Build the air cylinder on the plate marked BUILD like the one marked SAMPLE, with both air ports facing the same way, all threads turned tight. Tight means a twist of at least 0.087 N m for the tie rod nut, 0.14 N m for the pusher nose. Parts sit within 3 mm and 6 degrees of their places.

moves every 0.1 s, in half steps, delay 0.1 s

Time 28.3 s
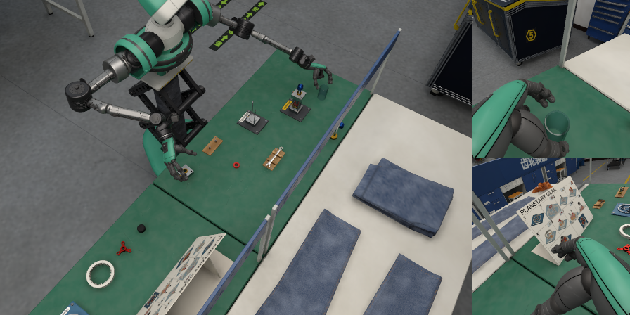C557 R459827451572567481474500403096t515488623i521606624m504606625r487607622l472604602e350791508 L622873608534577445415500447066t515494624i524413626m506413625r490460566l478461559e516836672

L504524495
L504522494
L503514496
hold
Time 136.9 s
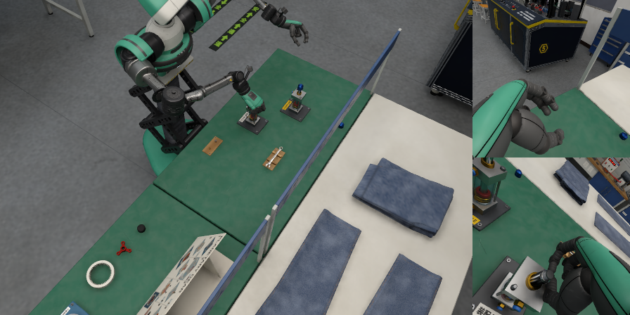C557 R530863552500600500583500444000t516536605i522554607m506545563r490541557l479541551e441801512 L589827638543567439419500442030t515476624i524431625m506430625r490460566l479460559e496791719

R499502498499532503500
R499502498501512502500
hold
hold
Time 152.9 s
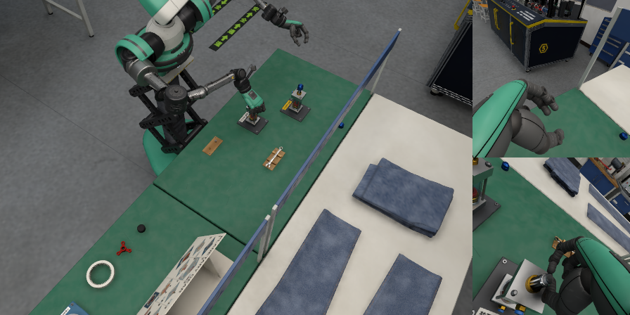C557 R530862551499600500583501444000t517535605i522555608m507545563r490543556l478542551e442800513 L589827638543567439419500442030t515476624i524431625m506430625r490460566l479460559e496791719

R502494504502410499500t501497500i500506500m500499502r500499502l500499501e460496469
R502498504502406499500i499506500m500499505r500498504l500499504
R503498501502410499500i497504500m500498507r500499503l500499503e486496489
R504498500502416499500i497502500m500499507r500499506l501499505
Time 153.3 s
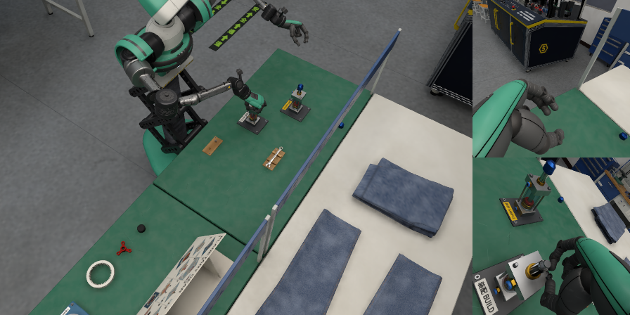C557 R530861552498600499599502515006t517532606i522562607m507544566r490542558l478541553e434799507 L589827638543567439419500442030t515476624i524431625m506430625r490460566l479460559e496791719

R504498500502418499500t500500501i497500501m500500506l501499504
R501502502502418499500m500501504r500500504l500500503
R501506502502420499500i498500500m500500503r500500502l500500502
R501508502502426499500r500500502l500500502
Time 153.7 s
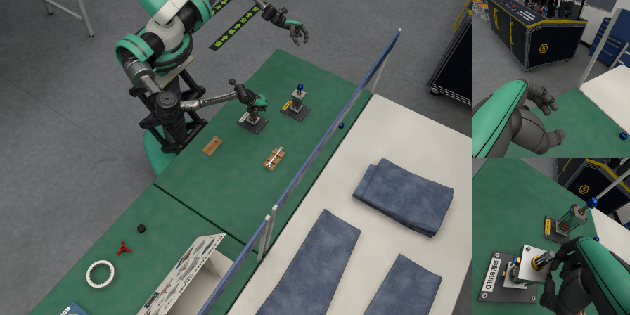C557 R530862552499600499577502563007t517531606i519562608m507543573r490541563l478540557e436804508 L589827638543567439419500442030t515476624i524431625m506430625r490460566l479460559e496791719

R501508502502440499500
R500504500502468499500r500499501
Rr500499501
hold
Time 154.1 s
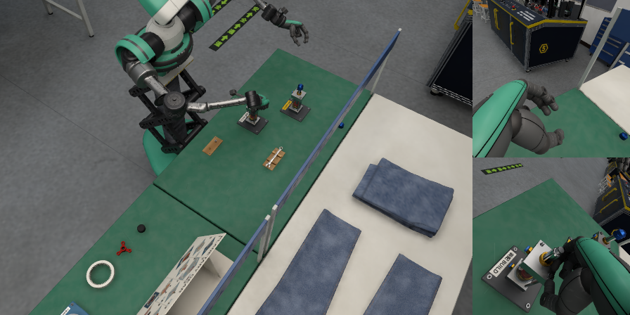C557 R531863552500600500545500589006t517531606i518563608m507543574r490541565l478540559e442809514 L589827638543567439419500442030t515476624i524431625m506430625r490460566l479460559e496791719

hold
R500500500497518499500e489488488
R500500500497532499500
R499498498500524500500
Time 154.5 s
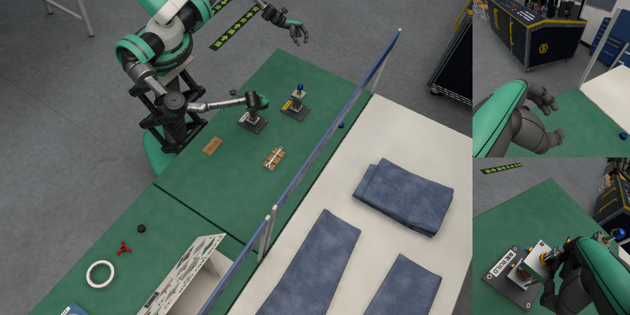C557 R531863552500600499549501587006t517531607i518562608m507543574r490540566l478540559e441808513 L589827638543567439419500442030t515476624i524431625m506430625r490460566l479460559e496791719

hold
hold
hold
Rt500505500i500495500
hold
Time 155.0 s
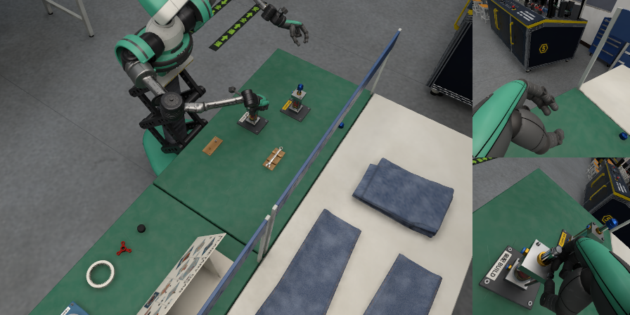C557 R531863552500600499558501581006t517531607i518562608m507543574r490540566l478540559e439807511 L589827638543567439419500442030t515476624i524431625m506430625r490460566l479460559e496791719

Ri501495500
Rt500498500i500495500
Rt500498499i500499499
Rt501503497i501496497m500500499r500500499l501500499
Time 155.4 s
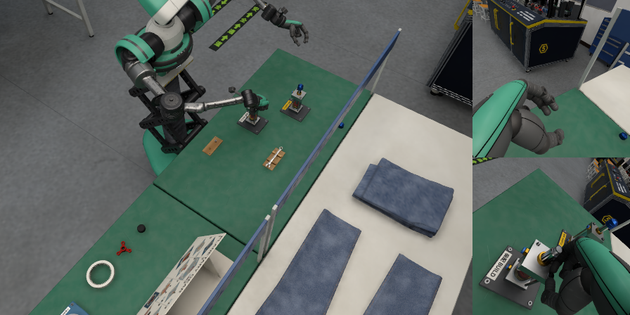C557 R531863552500600500558500581002t517534607i518557609m507543574r490540566l478540559e439807511 L589827638543567439419500442030t515476624i524431625m506430625r490460566l479460559e496791719

Rt502509495i502492494m500500497r500500497l501500497
Rt501512494i502490494
R498500501500512500500t501510495m500500497r500500497
R500500500500532500500t501511495i502489495m500500497r500500497l500500498
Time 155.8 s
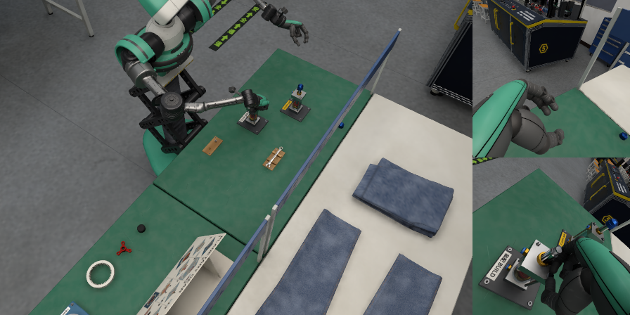C557 R531863552500600500559501581000t517535605i519556607m507543571r490540563l479540557e438807511 L589827638543567439419500442030t515476624i524431625m506430625r490460566l479460559e496791719

R499500498500550500500m500500497l500500498
R499502498499560498500m500500497r500500497l501501498e478464480
R496502497498566501500t502511494i501489494m500500497r500500497l501501498
R496502497498572501500
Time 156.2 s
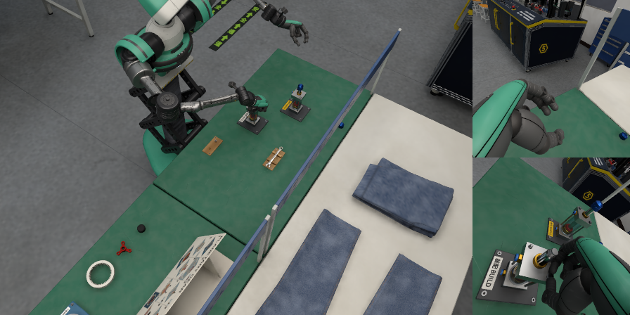C557 R531863552500600499582500558000t517535606i520555607m507543568r490540560l479540555e435803508 L589827638543567439419500442030t515476624i524431625m506430625r490460566l479460559e496791719

R497500499500576500500t503511495i500489494m500500497r500501498l500500498
R497500499500578500500
R497500499500578500500
R496502497497578499500t505511495m500501498r499501499l500501499
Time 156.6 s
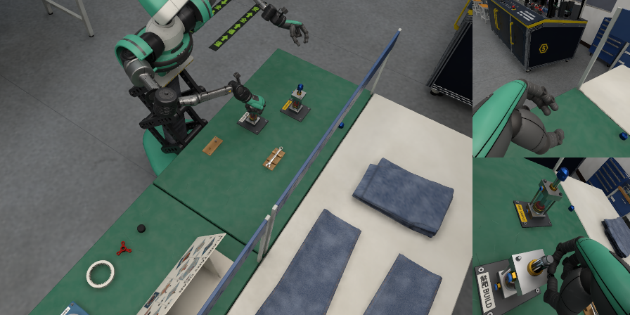C557 R530863552499600500600501506000t515537605i521554607m507543565r491541558l479541552e435796507 L589827638543567439419500442030t515476624i524431625m506430625r490460566l479460559e496791719

R496502497498574501500
R496502497500570500500e535500529
R496502497500564500500m500501499r500501499l500501499
R496502497498558501500
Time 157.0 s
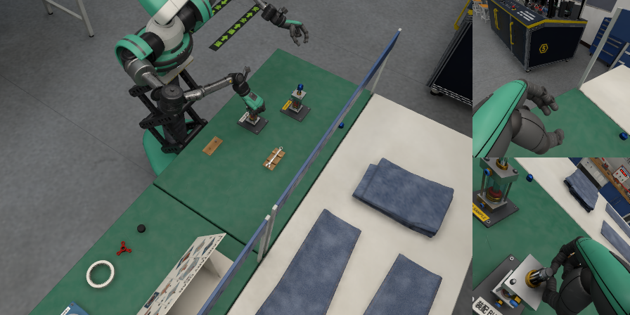C557 R530863551500600501585501448000t517536606i519555608m507544563r490541557l478542552e443797514 L589827638543567439419500442030t515476624i524431625m506430625r490460566l479460559e496791719

R496502497498542501500
hold
R499502498
R499502498501502502500
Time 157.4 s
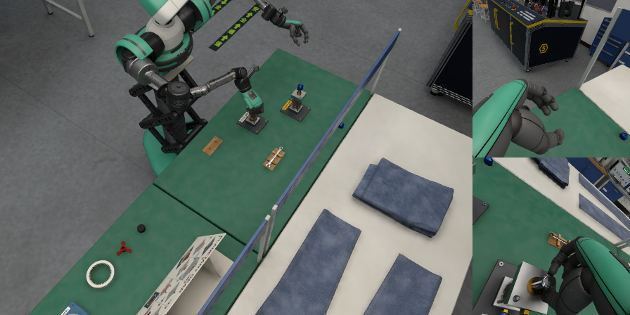C557 R529863551500600500571500429000t517536606i519554608m507545562r490542556l478542551e446798517 L589827638543567439419500442030t515476624i524431625m506430625r490460566l479460559e496791719

hold
R499502498500500500500
hold
hold
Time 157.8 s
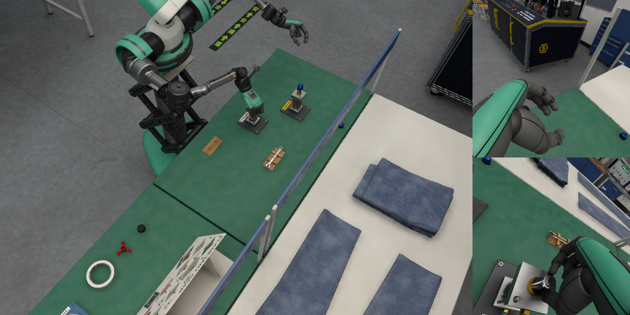C557 R529863551500600500570500428000t518536606i519554608m507545562r490542556l478542551e446798517 L589827638543567439419500442030t515476624i524431625m506430625r490460566l479460559e496791719

R499500498t501506497i501494497
R499496498501496502500t499500500i500499500
R502492499501472502500t500499500i500501500e486488485
R503490501501444502500t500499500i500502500e468486469
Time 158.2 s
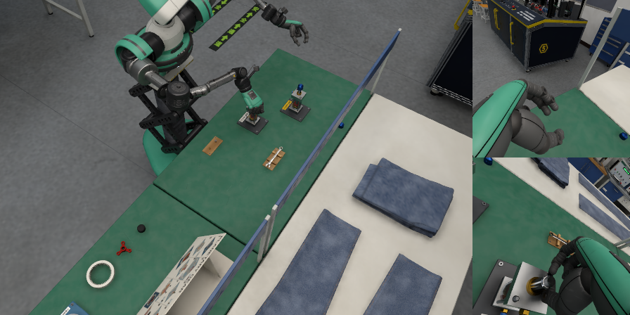C557 R529863551499600500573501431000t517535606i519555608m507545562r490542556l478542551e446798517 L589827638543567439419500442030t515476624i524431625m506430625r490460566l479460559e496791719

R500490500502426499500t501498499i500502499e458492461
R501494502502416499500t500497500i499503500e457496464
R504496503503410501500t500497500i499506500m500499503r500499502l500499501
R504498503503408501500t500499501m500499506r500497503l501498505e471496479
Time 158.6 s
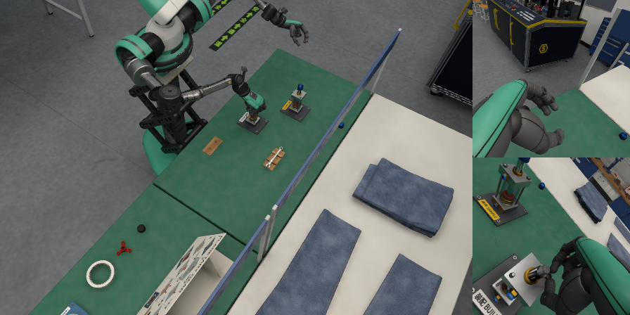C557 R530861552499600499598501481004t518532606i519558608m507545562r490542556l478542551e438795510 L589826638543567439419500442030t515476624i524431625m506430625r490460566l479460559e496791719

R503498501502412499500m500500507r500499506l500498503
R503498501501418497500m500500506l501498505
R503500501502422499500m500500506r500499503l500499504
R503502501502420499500r500500502l501499504
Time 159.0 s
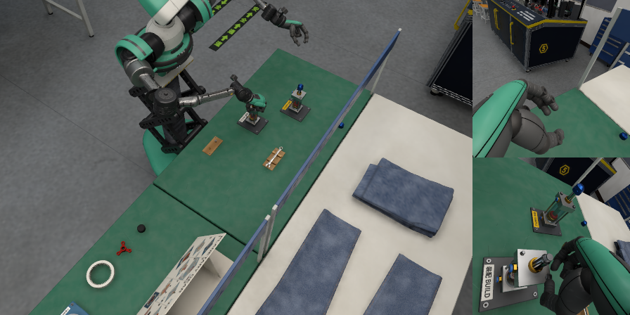C557 R530861552499600498590502543007t518532606i518562608m507544570r490540562l479539556e434797507 L589827638543567439419500442030t515476624i524431625m506430625r490460566l479460559e496791719

R501504502502420499500r500500502l500500502e524540521
R501508502502424499500t500499500r500501503l500500502
R501508502502438499500r500500502l500500501
R498506501502466499500m500500501r500500502
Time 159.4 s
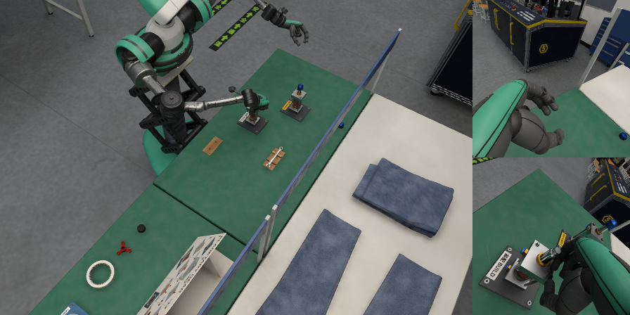C557 R531863552500600500549500587007t518531606i518563608m507544573r490540565l478539560e441807513 L589827638543567440419500442030t515476624i524431625m506430625r490460566l479460559e496791719

R497500499500488500500
R497500499
R500500500
hold
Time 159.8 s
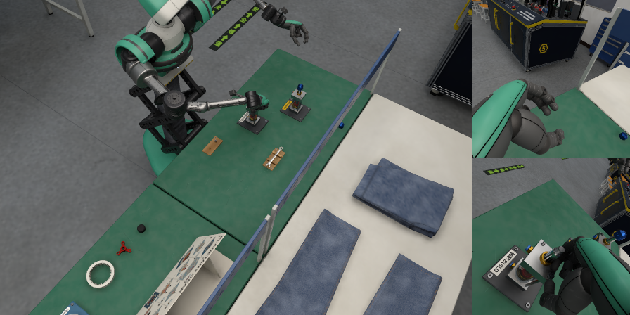C557 R531863552500600500544500590007t518531606i518563608m507544574r490540566l478539560e442808514 L589827638543567439419500442030t515476624i524431625m506430625r490460566l479460559e496791719

Rt500504500i500496500
Rt500505500i500495500
Ri500495500
Rt500501500i501495500
Rt500497500i501495500
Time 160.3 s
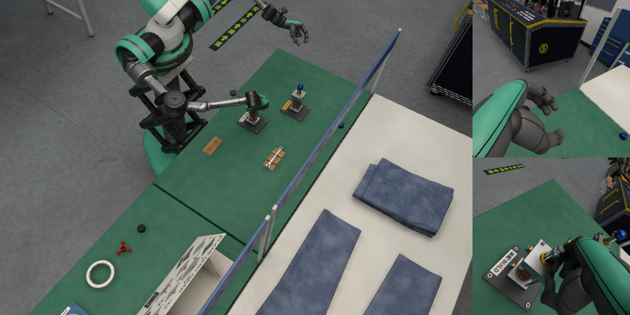C557 R531863552500600500544500590002t517535607i518559608m507544574r490540566l478539560e442808514 L589827638543567439419500442030t515476624i524431625m506430625r490460566l479460559e496791719

Rt500500498i500497498r500500499
Rt501506496i501494496m500500497r500500497l501500498
Rt501511494i502491493
R499500498499508498500t501508496i501492495m500500497r500500497l501500497
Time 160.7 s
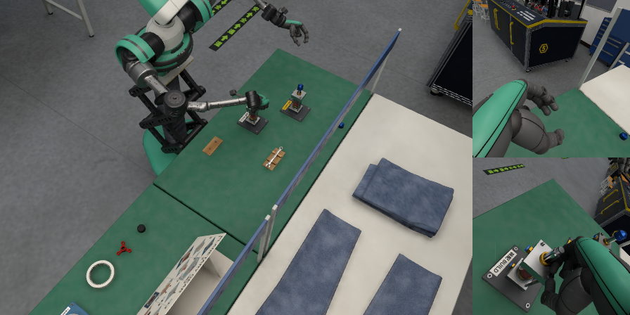C557 R531863552500600500544500590001t517534605i519556607m507544574r490540565l479539559e442808514 L589827638543567439419500442030t515476624i524431625m506430625r490460566l479460559e496791719

R499500498499528498500t501507497i502492496m500500497r500500497
R500500500500548500500t501507498m500500497r500500497l501500497e474478475
R501500497500562500500t501508497i502491496m500500497r500500497
R499500498500570500500m500500497r500500497l500500498
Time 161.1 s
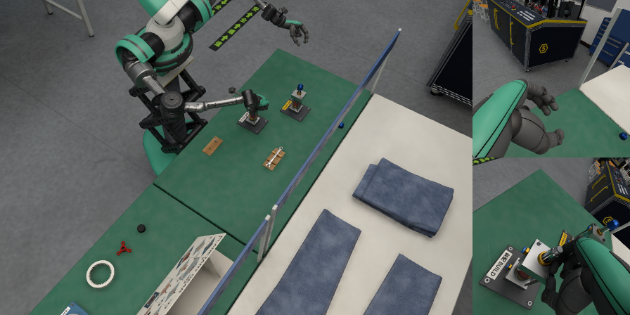C557 R531863552500600499566501575000t518536605i520555607m507544569r490540561l479539555e437803509 L589826638543567439419500442030t515476624i524431625m506430625r490460566l479460559e496791719

R499500498500574500500m500500497l500500498
R497502499500576500500t501509496i500491495m500500497r500501497l500500498e488466490
R497502499500578500500t502511495i501490494m500500497l500501498e493500495
R497500499500580500500m500500497e504518503
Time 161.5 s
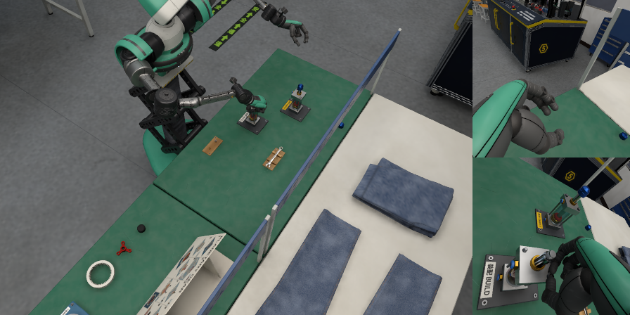C557 R531863552500600499593501536000t517536605i520555607m507544566r491540558l479539553e434797507 L589827638543567439419500442030t515476624i524431625m506430625r490460566l479460559e496791719

R496500497500584500500m500501498r499501499
R496500497500584500500l500501499
R496500497500580500500
R497502499500574500500r500502499l500501499e539502532
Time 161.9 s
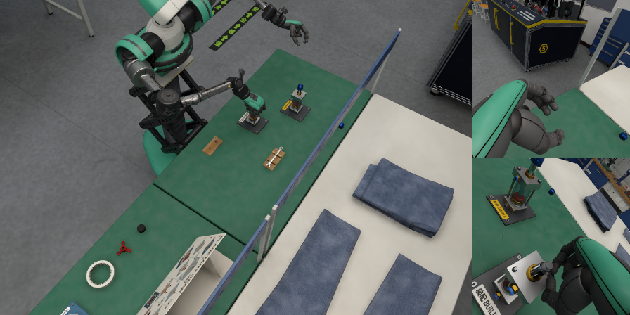C557 R530863551499600500597501477000t518536605i519555607m507545563r490541557l479540552e437800509 L589827638543567439419500442030t515476624i524431625m506430625r490460566l479460559e496791719

R497502499498566501500
R496502497498558501500
R499502498500536500500
R499502498
